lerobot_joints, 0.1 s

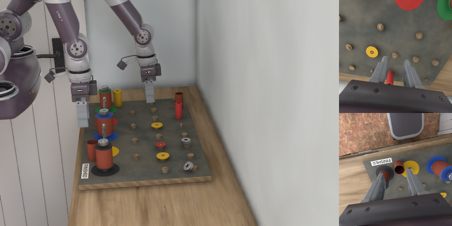R joints -4 -2 41 123 0 18 4, 300 -172 162, 0 0 -100, 0 100 0, 52. L joints -10 39 27 79 -1 33 12, 511 113 109, 5 0 -100, -2 100 0, 38. Torso joints 800. Base. Camera 427 -1650 798, 8 92 -39, 100 -10 -2
{"right_j1.pos": -4.1, "right_j2.pos": -1.9, "right_j3.pos": 41.3, "right_j4.pos": 122.8, "right_j5.pos": -0.2, "right_j6.pos": 17.7, "right_j7.pos": 4.3, "right_grip.pos": 55, "left_j1.pos": -9.8, "left_j2.pos": 38.7, "left_j3.pos": 26.5, "left_j4.pos": 79.1, "left_j5.pos": -0.8, "left_j6.pos": 32.6, "left_j7.pos": 11.6, "left_grip.pos": 41, "t1.pos": 800.1, "forward.pos": 0.0, "left.pos": 0.0, "turn_left.pos": 0.0}

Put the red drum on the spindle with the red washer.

{"right_j1.pos": -4.1, "right_j2.pos": -1.9, "right_j3.pos": 41.3, "right_j4.pos": 122.7, "right_j5.pos": -0.2, "right_j6.pos": 17.7, "right_j7.pos": 4.2, "right_grip.pos": 55, "left_j1.pos": -9.1, "left_j2.pos": 44.6, "left_j3.pos": 23.6, "left_j4.pos": 71.2, "left_j5.pos": -2.6, "left_j6.pos": 31.6, "left_j7.pos": 11.8, "left_grip.pos": 41, "t1.pos": 800.1, "forward.pos": -0.1, "left.pos": -0.1, "turn_left.pos": 0.0}
